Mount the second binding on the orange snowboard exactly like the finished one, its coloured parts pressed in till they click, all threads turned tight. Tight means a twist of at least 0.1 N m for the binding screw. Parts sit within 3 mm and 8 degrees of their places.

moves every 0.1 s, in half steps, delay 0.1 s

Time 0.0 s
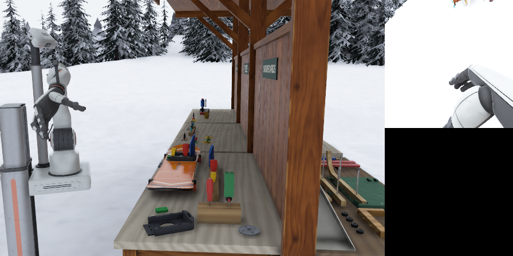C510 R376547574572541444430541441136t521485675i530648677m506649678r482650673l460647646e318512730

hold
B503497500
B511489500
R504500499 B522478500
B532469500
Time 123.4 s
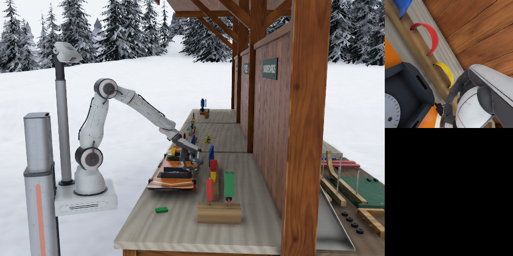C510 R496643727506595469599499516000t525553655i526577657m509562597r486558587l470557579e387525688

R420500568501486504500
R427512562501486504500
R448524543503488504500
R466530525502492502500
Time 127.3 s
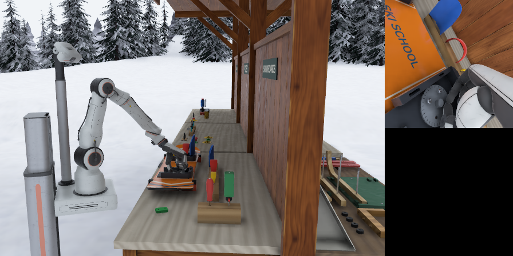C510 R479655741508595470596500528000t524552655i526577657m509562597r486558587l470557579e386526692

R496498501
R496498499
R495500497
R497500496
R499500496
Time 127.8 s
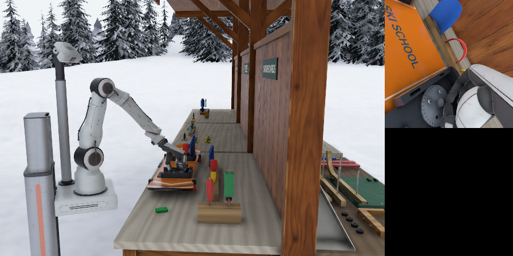C510 R479655742509595470596500528000t524553655i526578658m509562597r486558587l470557579e385526692

R500500498
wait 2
Rt500501499i500498499
Rt500501500i500499500
Rt500499500i500501500
Rt500498500i500502500
Rt500497500i500503500
Rt500496500i499504500
Ri499506500m500500501r500500501l500500501
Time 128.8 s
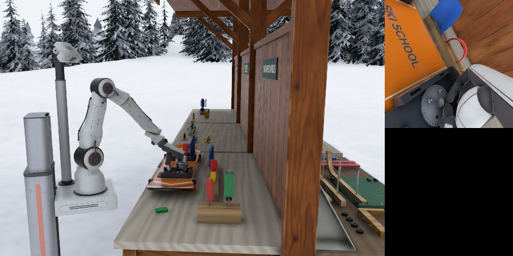C510 R479655741508595470596500528000t524551655i526580657m509562597r486558587l470557579e386526692

Rt500499500i499504500m500500503r500500503l500500502
Rm500499505r500499504
Ri500500499m499499505r500500503l500500502
R500490498m499500503r500500503l500500502
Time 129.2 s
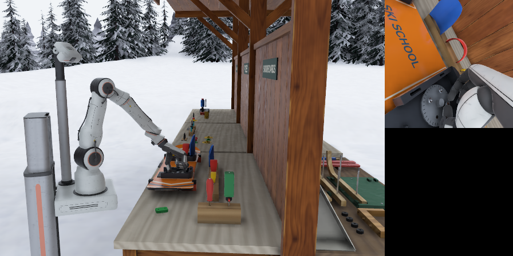C510 R479655741508595470596500528002t524549655i525585657m509561602r486557590l469557581e386526692

R502478498m499501503r500500503l500500502
R501470496l501500502
R500472492m500501502
R500480492l501499501
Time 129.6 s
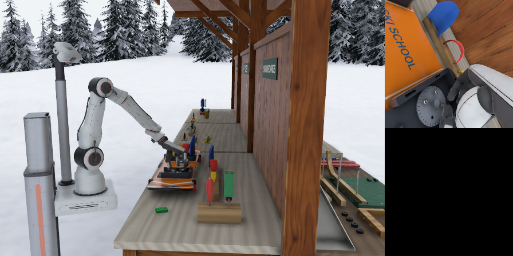C510 R479650741509595470596500528003t524549655i525585657m509561604r486557593l470557583e383525689

Rl500499501
Rm500500501l500499501
hold
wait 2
R512482491500504500500t500497500i500502500
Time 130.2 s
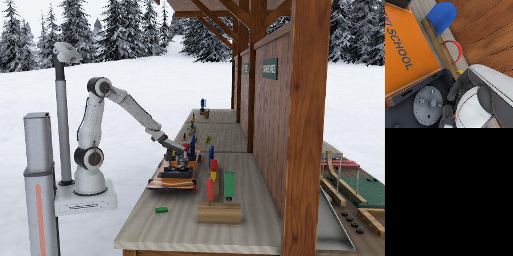C510 R479649740508595470596500528003t524549655i525585657m509561605r486557593l470555584e383525689

R527466480500506500500t500496500i499504500
R546460466502510500500
R562464454500514500500
R575474450500514500500
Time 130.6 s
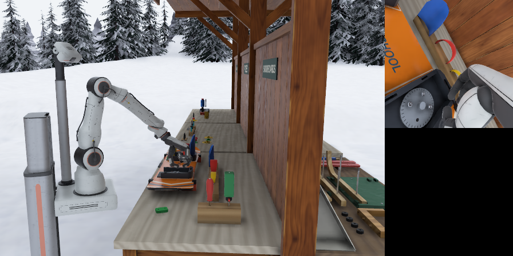C510 R485643737507595470597500523008t524545655i525588657m509562605r486557593l470555584e383524687

R582484444500514500500
R582494442500514498500
R580502443500516498500
R580510443500516498500
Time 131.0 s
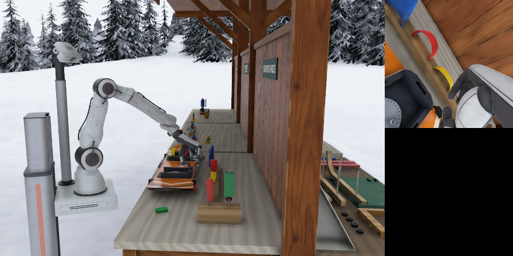C510 R504640724502595470599501511009t524545655i525589657m509562605r486557593l470555584e393527689

R580516443499514496500
R580526445497514496500
R573534448497514496500
R557544460499512496500
